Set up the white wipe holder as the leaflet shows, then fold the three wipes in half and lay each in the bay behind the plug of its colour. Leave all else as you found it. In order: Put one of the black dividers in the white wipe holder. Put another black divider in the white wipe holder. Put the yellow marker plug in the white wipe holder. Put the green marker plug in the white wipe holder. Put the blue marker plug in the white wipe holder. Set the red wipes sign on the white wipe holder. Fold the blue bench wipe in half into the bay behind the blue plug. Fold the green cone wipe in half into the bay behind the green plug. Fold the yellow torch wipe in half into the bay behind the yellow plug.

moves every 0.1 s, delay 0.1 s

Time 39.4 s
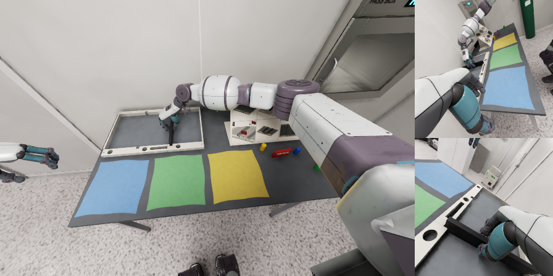C551 R443650387499600500400499491009t522542653i534571655m509571654e569570346 L347613302500600500419500441074t521490653i530395654m506395655e332538181 E485552

Rt501500500i500499500m500499500
R500499500t500499500i500501500m500501500
R500498500
R500494500t500500499i500501500m500501500
R500488500t500499500i500501500m500501500
R500481500t500496500i500506500m500506500e502486504
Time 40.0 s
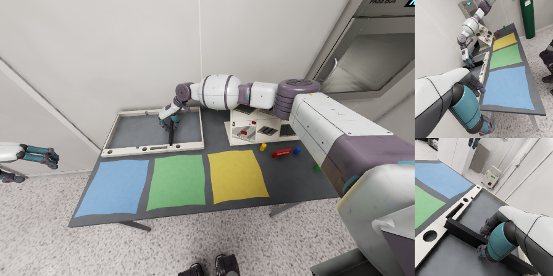C551 R443647387499600500400499491013t522539653i534573655m510573655e569569346 L347613302500600500419500441074t521490653i530395654m506395655e332538181 E485552

R500476500t500491500i500510499m500510499e503484504
R499468500t500489500i500512500m500512500e504483504
R499463500t500488500i500512500m500512500e504481503
R500460501t500489500i500512500m500511500
R500459500t500489500i500512500m500511500
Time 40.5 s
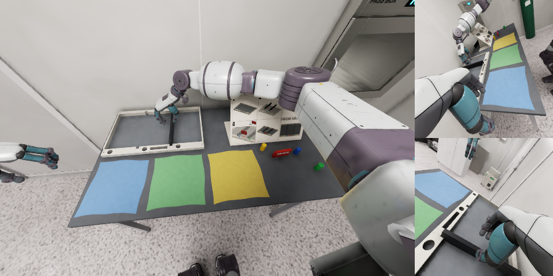C551 R443629387499600500400499491043t522525653i534588655m510589654e572559348 L347613302500600500419500441074t521490653i530395654m506395655e332538181 E485552

R500461499t500491500i500510500m500509500
R500462500t500495500e502479503
R500476500
hold
hold
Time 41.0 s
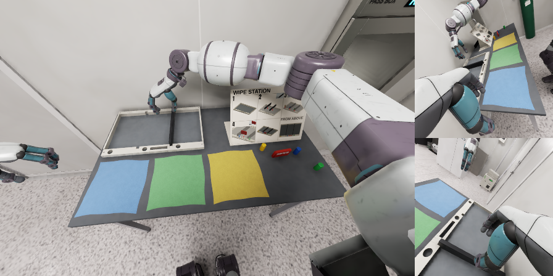C551 R443615386499600500400499491060t522517653i534598654m510598655e573551349 L347613302500600500419500441074t521490653i530395654m506395655e332538181 E485552

hold
hold
hold
B500498502
B499492508
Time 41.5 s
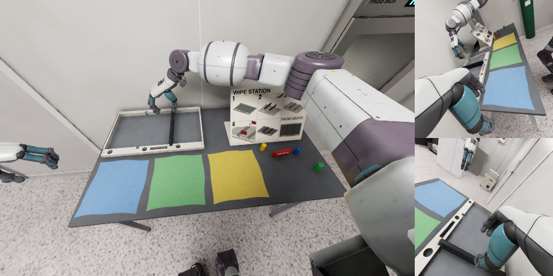C551 R443615387499600500400499491060t522517653i534598654m510598655e573551349 L347613302500600500419500441074t521490653i530395654m506395655e332538181 E485552

B498483516
R502499500 B498476523
B497472526
B497471527
B498473525
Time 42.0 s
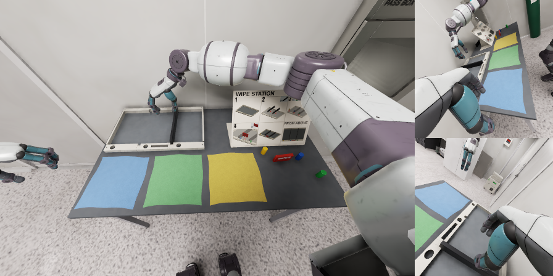C551 R443615387499600500400499491060t522517653i534598654m510598655e573551349 L347613302500600500419500441074t521490653i530395654m506395655e331538181 E485552

B498478521
B499486513
hold
hold
hold
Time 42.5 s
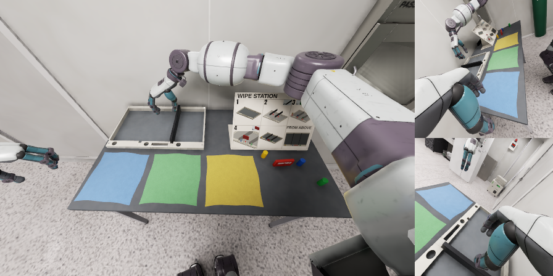C551 R443615387499600500400499491060t522517653i534598654m510598655e573551348 L347613302500600500419500441074t521490653i530395654m506395655e331538181 E485552

hold
hold
hold
hold
hold
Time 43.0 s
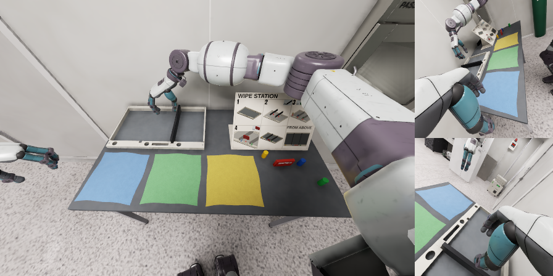C551 R443615387499600500400499491060t522517653i534598654m510598655e573551349 L347613302500600500419500441074t521490653i530395654m506395655e332538181 E485552

hold
hold
R502500501501499500500
R507500503502497498500
R514499506503495497500e504490500
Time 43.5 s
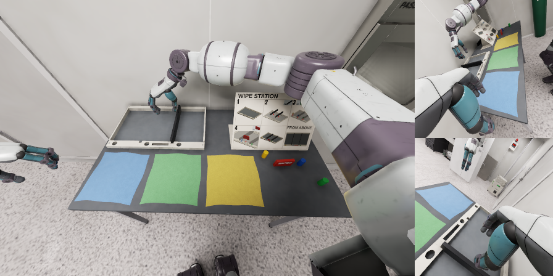C551 R444615387500600501401500489060t522517653i534598654m510598655e573551349 L347613302500600500419500441074t521490653i530395654m506395655e332538181 E485552

R521498509504492496500e507484500
R527497511506489494500e508481500
R533497512506487493500e508479500
R538493515507485492500e510475499
R543491517507484492500e511472498
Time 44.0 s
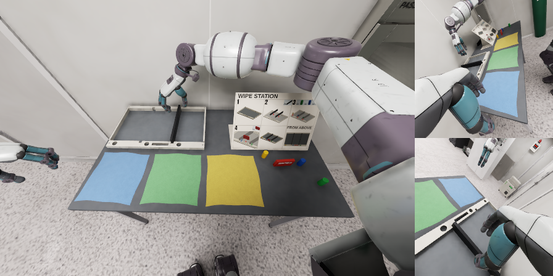C551 R460613394509599514406513469060t522517653i534598654m510598655e578540348 L347613302500600500419500441074t521490653i530395654m506395655e332538181 E485552

R546490518506482492500e512471497
R549486518506481492500e513469496
R551485517505481492500e513469495
R551481517504480493500e514469493
R550480515502481494500e514472492
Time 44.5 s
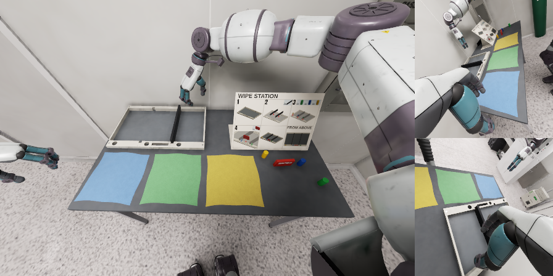C551 R487605404513595529425529441060t522517653i534598654m510598655e587524345 L347613302500600500419500441074t521490653i530395654m506395655e332538181 E485552

R547480512501482495500e514473491
R543480510501483496500e513475491
R540481509500484497500e511476491
R535483507500486498500e509478492
R529485505500489499500e509484493
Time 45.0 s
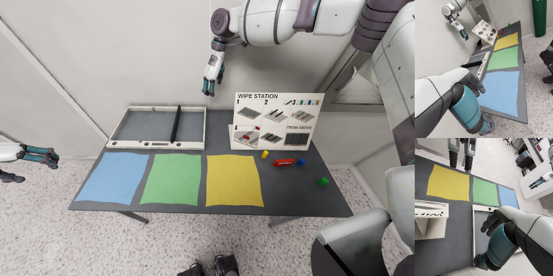C551 R509595410508594535448533421060t522517653i534598654m510598655e594512340 L347613302500600500419500441074t521490653i530395654m506395655e332538181 E485552

R522488503500492499500e507487494
R516491502499494499500e503490496
R509494502499496500500
R503498501
hold
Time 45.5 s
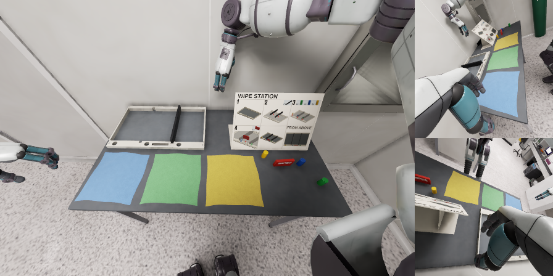C551 R517591411504594534457533416060t522517653i534598654m510598655e597508339 L347613302500600500419500441074t521490653i530395654m506395655e332538181 E485552

hold
hold
R510499502502498499500t500502500i500499500m499499500
R521498504503496498500t500505500i500495500m499495500
R534496506505494498500t500506500e520496491
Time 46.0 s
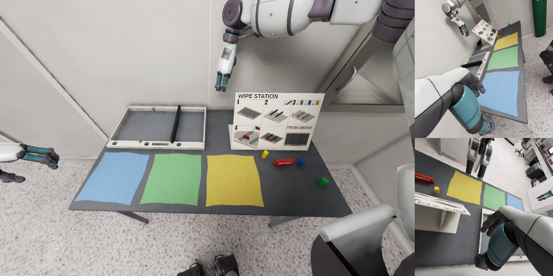C551 R521591412504593537460535416057t522519653i534597655m509597655e600508337 L347613302500600500419500441074t521490653i530395654m506395655e332538181 E485552

R544495508506492499500i500495500m500495500e527497486
R552496508507491499500t500504500i500495500m500495500e533500483
R554499507507491499500t500503500i500495500m500495500e534501481
R554502507506492498500t500503500e532503481
R553508507505493498500t500503500e528508484
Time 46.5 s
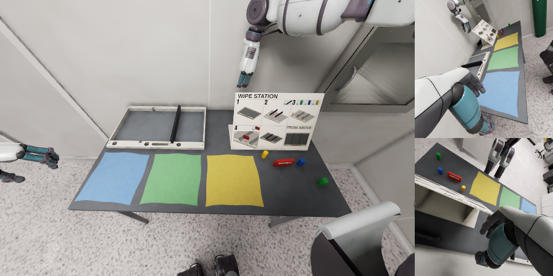C551 R548590417499588548474546415043t522525653i534589655m509589654e616509328 L347613302500600500419500441074t521490653i530395654m506395655e332538181 E485552

R552513507504494498500t500502500i500499500m500499500
R552517507503495497500t500507499i499496499m500496499e526521487
R550517507502497496500t499501500i500499500m501500500
R550523506501498496500t500504500i500498500m500498500
R547525507500498496500t500498501i500502501m500502501
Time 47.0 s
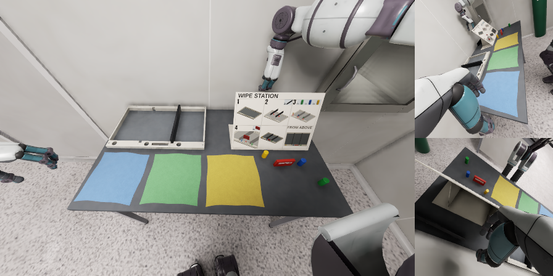C551 R576598421499585552484551416037t521529653i533587654m509587654e629517321 L347612302500600500419500441074t521490653i530395654m506395655e332537181 E485552

R546528507500498496500m500502500e507512497
R544530507500498496500m500502500e506512497
R542532506500498496500t500499500e506519498
R540537505499499496500
R538537506500499497500
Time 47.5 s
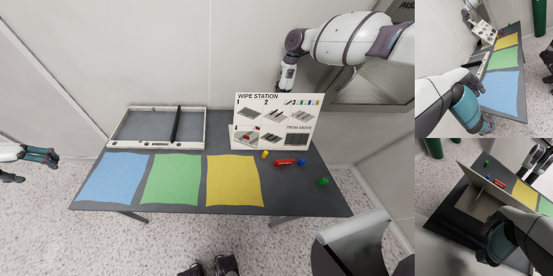C551 R599616425502586551490551415040t522528653i533588655m509588654e632527320 L347613302500600500419500441074t521490653i530395654m506395655e332538181 E485552

R531541505500499497500
R525541503500500497500
R515535502e495513506
R508527501500500498500e494508506
R503517501500500499500
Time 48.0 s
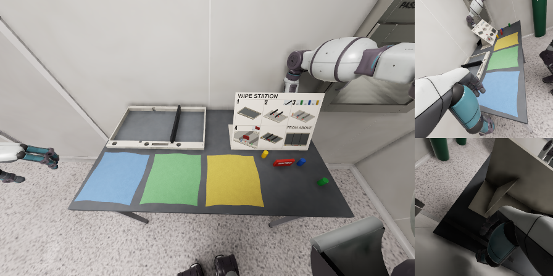C551 R611635426505586551493551414040t522528653i533588655m509588654e630535322 L347613302500600500419500441074t521490653i530395654m506395655e332538181 E485552

R500509500
R499503500
hold
hold
Re499497501
Re496490503
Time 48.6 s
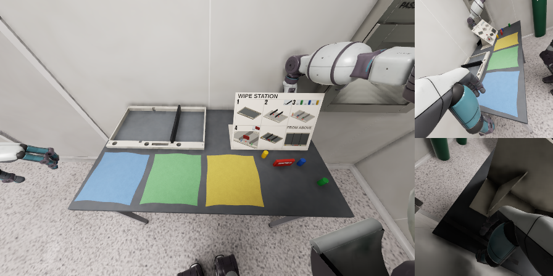C551 R611638427505586551493551414040t522528653i533588655m509588654e630535323 L347613302500600500419500441074t521490653i530395654m506395655e332538181 E485552

Re494485504
Re492484506
Re492485505
Re491485506
Re492488505
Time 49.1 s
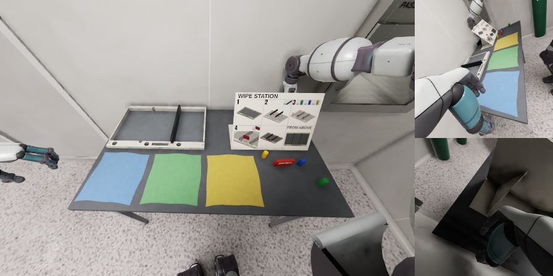C551 R611637426505586551493551414040t522528653i533588655m509588654e626527325 L347613302500600500419500441074t521490653i530395654m506395655e332538181 E485552

hold
hold
hold
R501511500t500502500i500498500m500499500
R501523499t500505500i500494500m500496500e500518502
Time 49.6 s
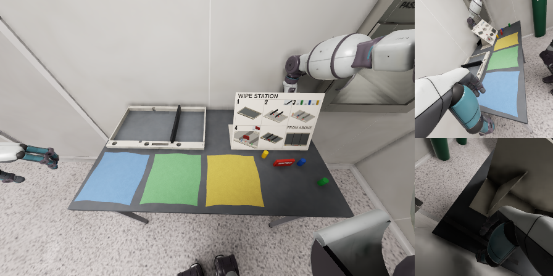C551 R611637426505586551493551414040t522528653i533588655m509588654e625526326 L347613302500600500419500441074t521490653i530395654m506395655e332538181 E485552

R500528499m500495500e502525501
R501525500500499501500t500505500i500494500m500495500e502523500
R500520500t500504500i500494500m500495500e500518501
R500513500500500500500t500504500i500494500m500495500e500512499
Rt500504500i500494500m500495500
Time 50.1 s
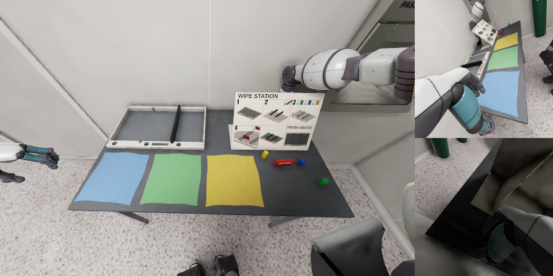C551 R611651426504586550493550414026t522534653i533579655m509582654e624537327 L347613302500600500419500441074t521490653i530395654m506395655e332538181 E485552

R500502499t500504500i500499500m500495500
Rt499505500m500495500
Rt499505500m500495500
Rt500505500m500495500
Rt500502499i500497499m500499499
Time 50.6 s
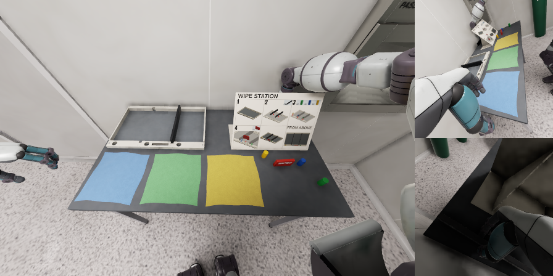C551 R612652426504586550493550414016t521540654i533577655m509575655e624538327 L347613302500600500419500441074t521490653i530395654m506395655e332538181 E485552

Rt501507498i500494499m500497498
Rt501512496i499492498m500494497
Rt501513496i499493498m499493497
Rt501512496i499493497m499492497
R499498500
